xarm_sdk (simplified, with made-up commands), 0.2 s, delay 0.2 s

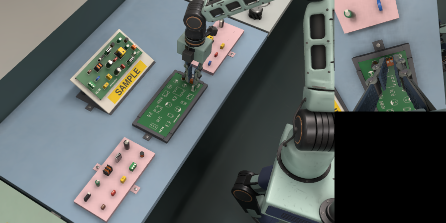R 435 -222 44, -1 -1 -100, -98 18 1, 15. Base. Camera 172 693 1158, 21 -55 -81, -93 -36 0
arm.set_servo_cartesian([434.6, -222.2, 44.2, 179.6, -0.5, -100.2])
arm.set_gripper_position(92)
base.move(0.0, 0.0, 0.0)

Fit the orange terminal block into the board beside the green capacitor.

arm.set_servo_cartesian([434.6, -222.2, 39.5, 179.7, -0.5, -100.2])
arm.set_gripper_position(51)
